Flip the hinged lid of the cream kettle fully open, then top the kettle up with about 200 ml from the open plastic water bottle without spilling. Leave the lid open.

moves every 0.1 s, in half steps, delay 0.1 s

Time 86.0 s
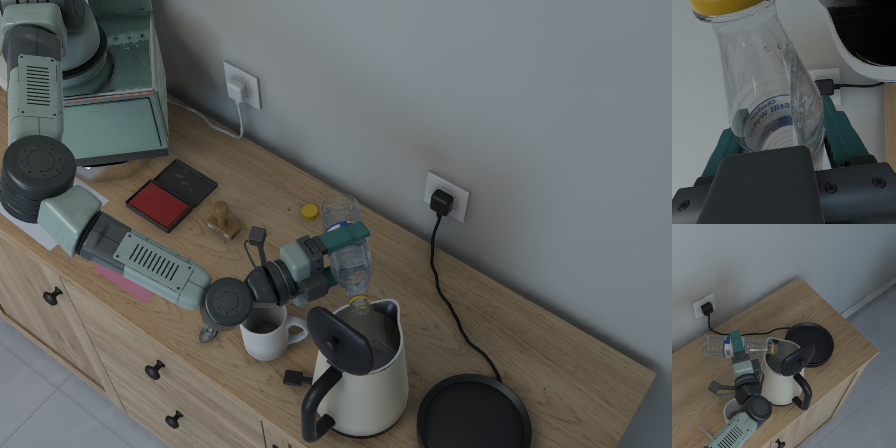C554 R509774436588504548502599488063e390742444

hold
hold
hold
hold
hold
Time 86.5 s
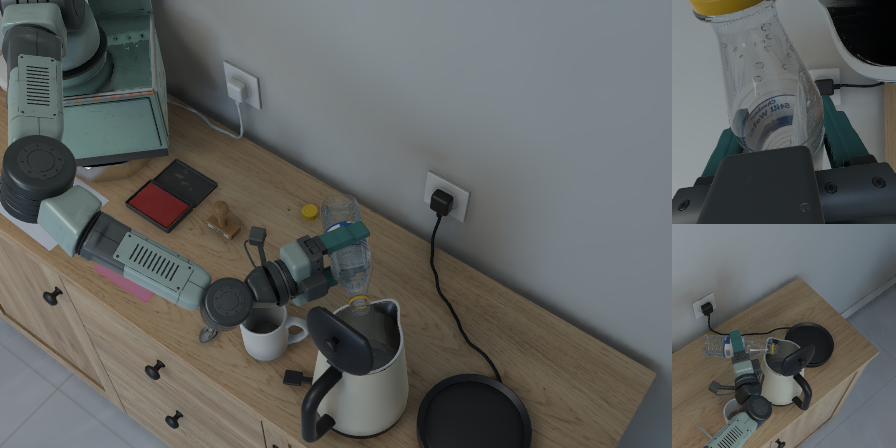C554 R509774436588504548502599488063e390742444

hold
hold
hold
hold
hold
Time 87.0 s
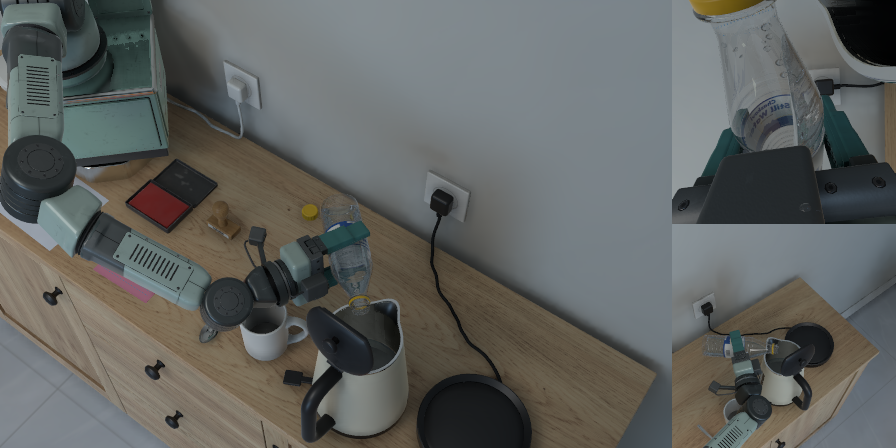C554 R509774436588504548502599488063e390742444

hold
hold
hold
hold
hold
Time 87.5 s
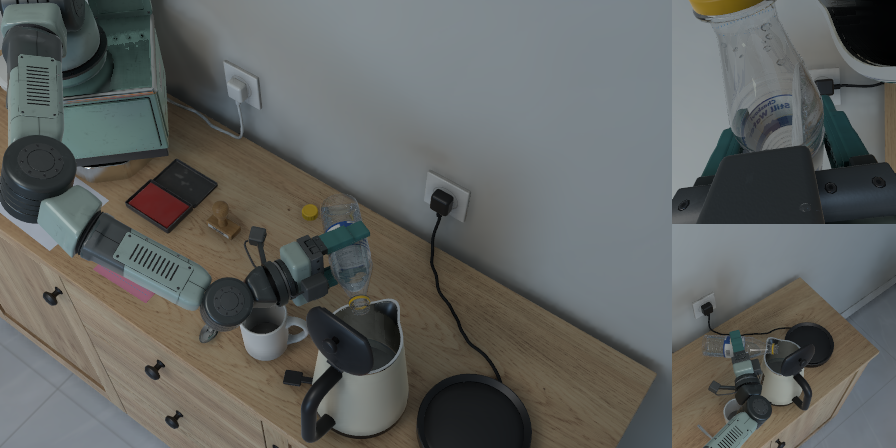C554 R509774436588504548502599488063e390742444

hold
hold
hold
hold
hold
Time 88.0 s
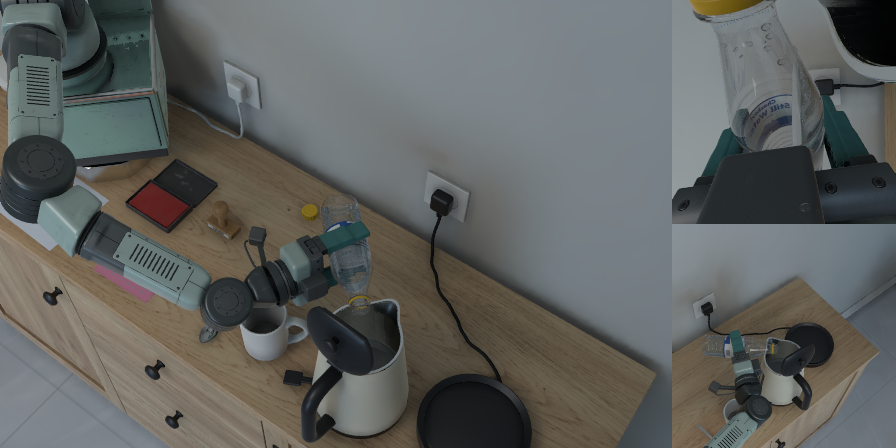C554 R509774436588504548502599488063e390742444

hold
hold
hold
hold
R500504500494500499500
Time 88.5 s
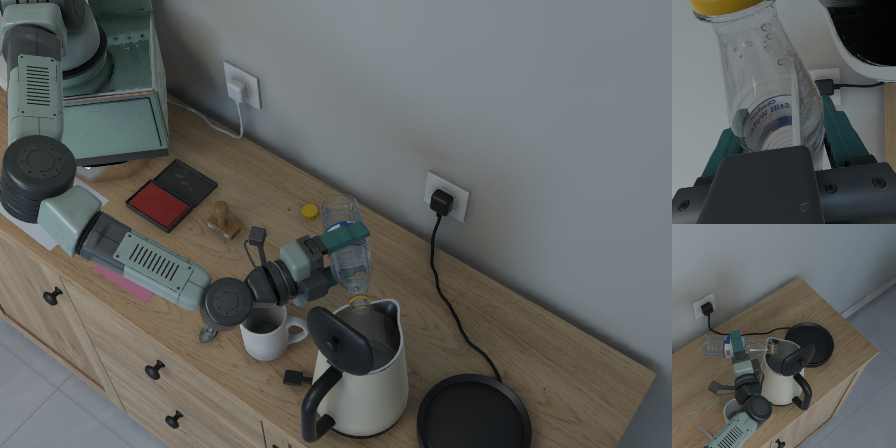C554 R509774436588504548502599488063e390742444

R500510500485500498500
R502514497474500496500
R503516495465500495500
R506514506459498494500
R510514515458496493500
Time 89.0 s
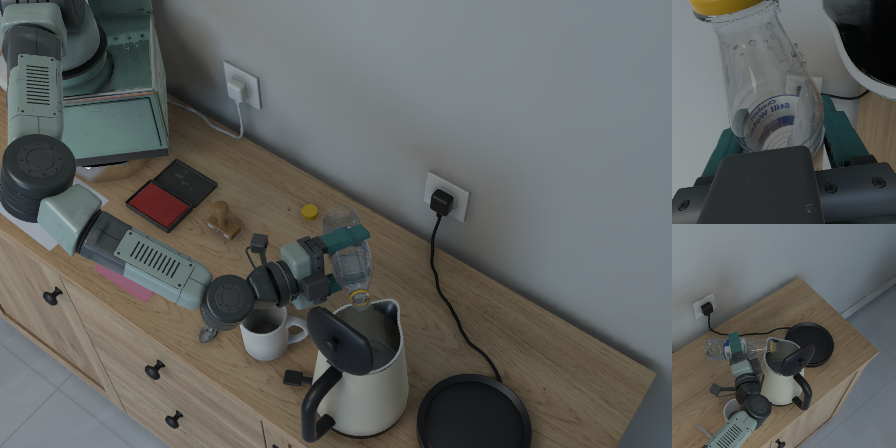C554 R509777436588512546505594466063e390742444

R512514523456492492500
R509516531456488492500
R510520537457488490500
R512524542457488490500
R512526549458486488500e502510501
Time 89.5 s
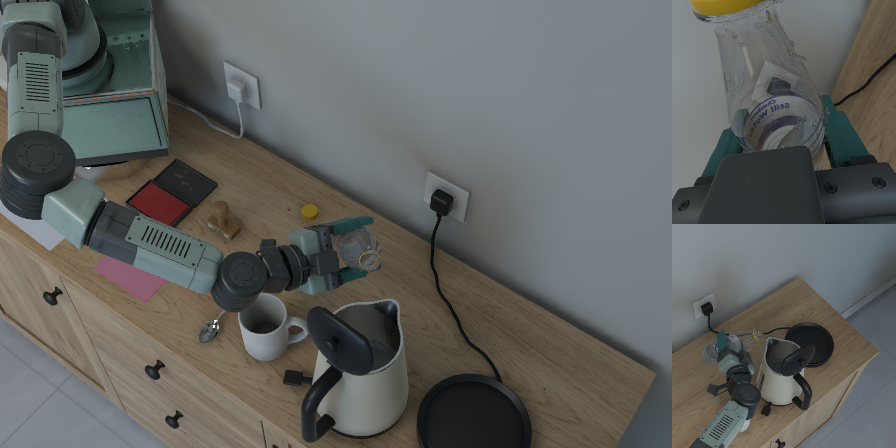C554 R512782444585524546517570431063e390740444

R511526551458486488500e502514501
R512530554459488487500e502514501
R510530553460488485500
R510532553460486485500
R511532551460486485500
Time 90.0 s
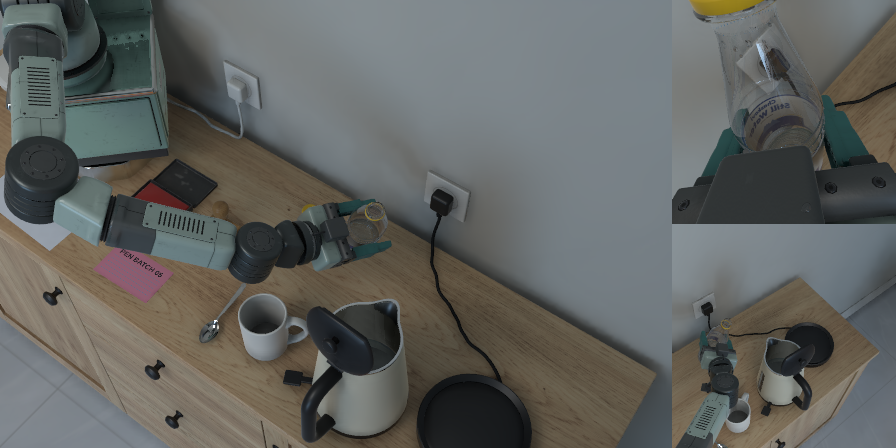C554 R516791460583533544535530411063e391744445

R510534548461488483500
R510534541467488485500
R509540538478488489500
R507546535488492493500
R504544524495496497500
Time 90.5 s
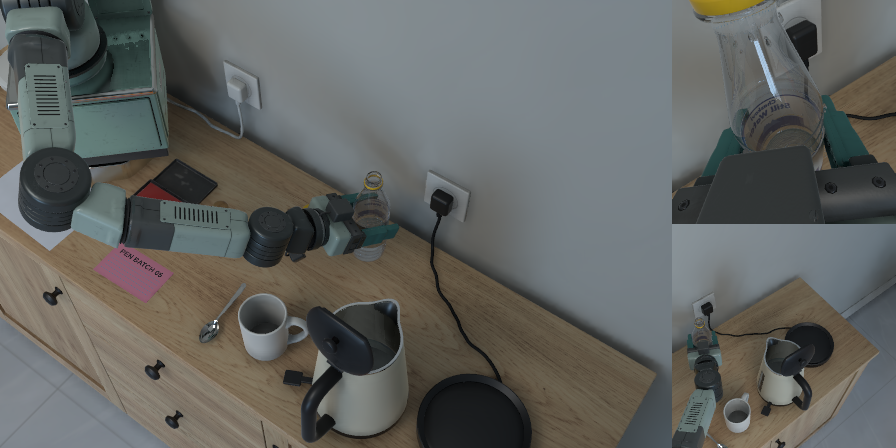C554 R519801471583535544546502411063e393751446

R503536511
R501520503
hold
hold
R500504500499500502530
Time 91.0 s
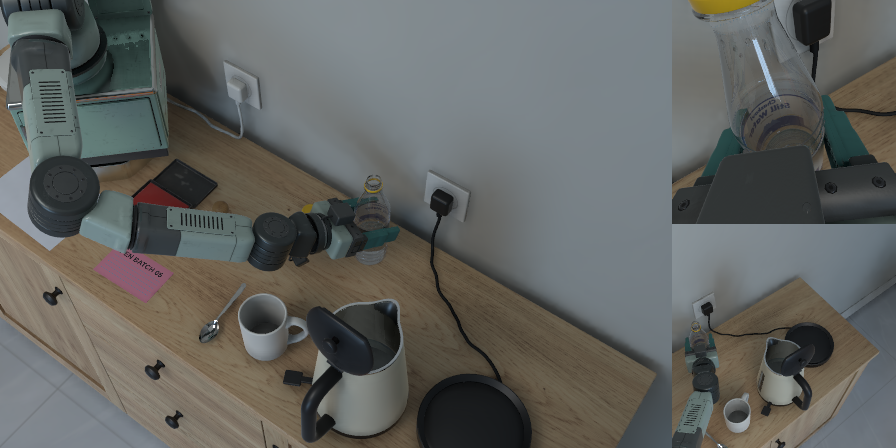C554 R519807473583534545547500412063e395757448

hold
hold
hold
hold
hold
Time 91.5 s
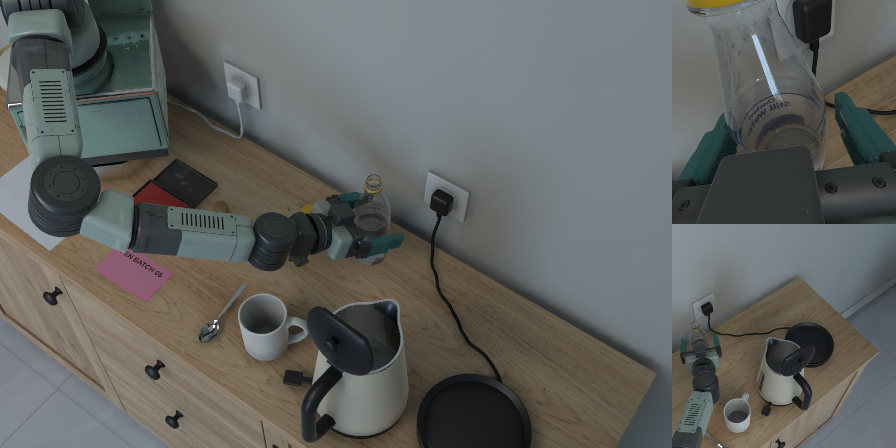C554 R519807473582535544547500412093e395757448

R497498498
R485492491
R468486483
R449472472
R433458464
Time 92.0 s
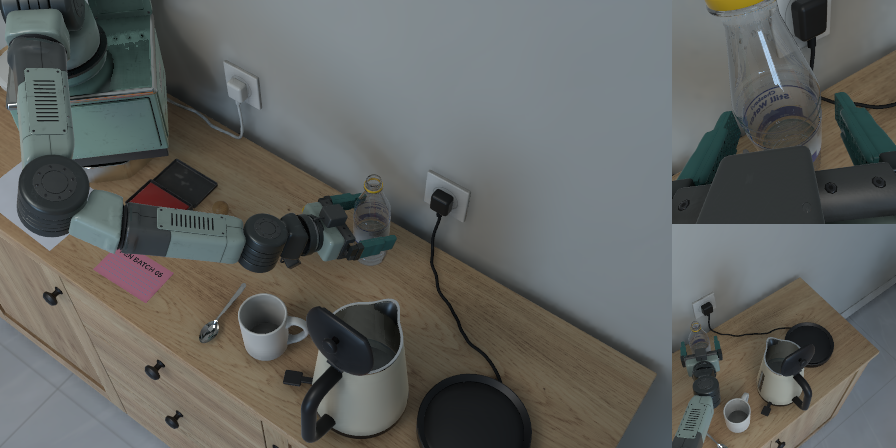C554 R514805470582535544547500412093e391755447

R430450462
R431442460
R437438464
R443436467
R456446476
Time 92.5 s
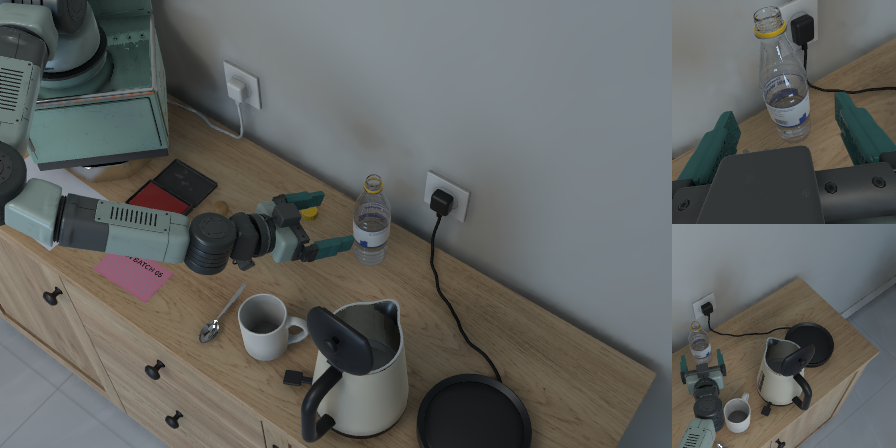C554 R494787459583535544547500412093e369741444

R473462486
R485482493
hold
R500500500
hold
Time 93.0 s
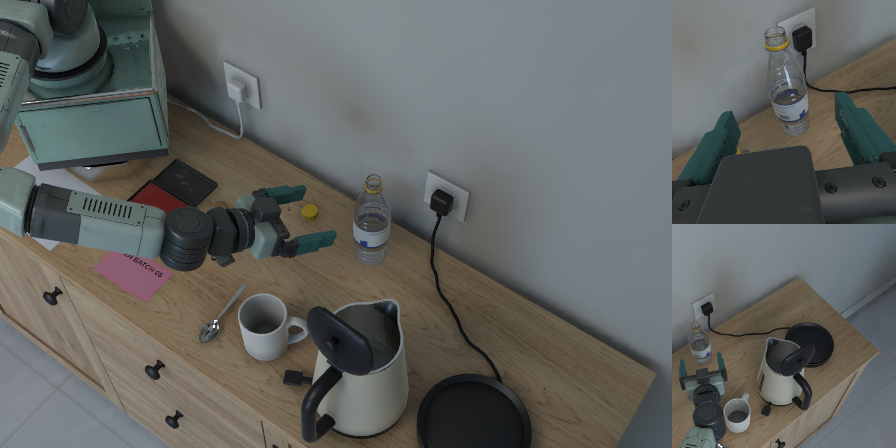C554 R490783457582535544547500412093e365737444

hold
hold
hold
hold
hold
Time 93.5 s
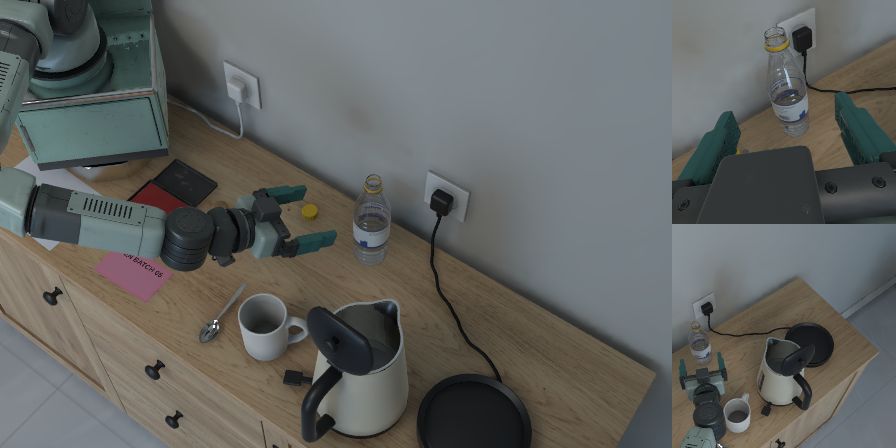C554 R490782457582535544547500412093e365737444

hold
hold
hold
hold
hold
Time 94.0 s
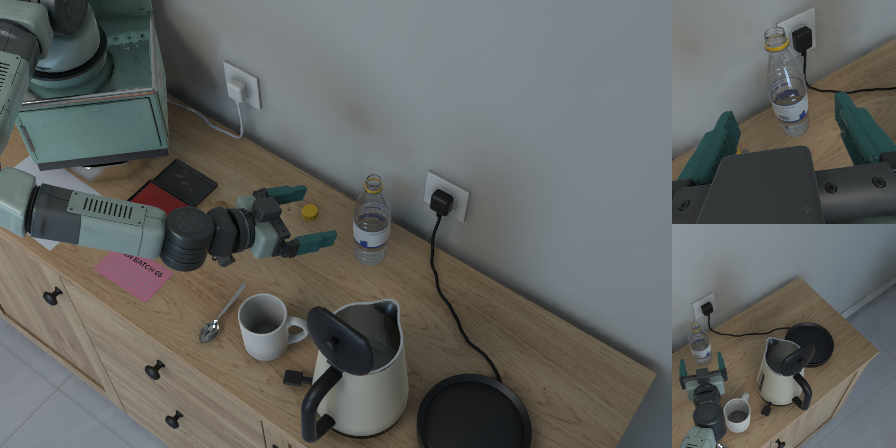C554 R490783457582535544547500412093e365737444

hold
hold
hold
hold
hold
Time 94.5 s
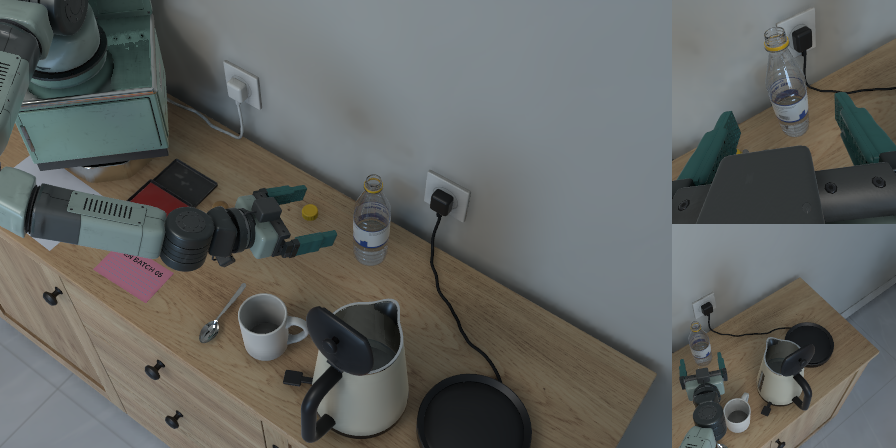C554 R490783457582535544547500412093e365737444

done
